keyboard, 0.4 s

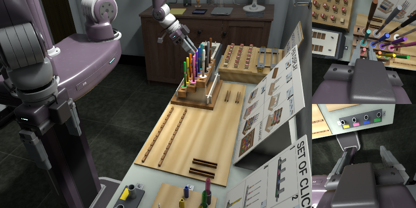R -234 365 402, 0 100 0, -35 0 -94, 94. L 132 472 1106, 60 77 -23, -36 1 -93, 23. Base. Camera 1459, -4 56 83, 100 8 0

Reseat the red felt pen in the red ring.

R> d1 L> a20 r17 w6 q4
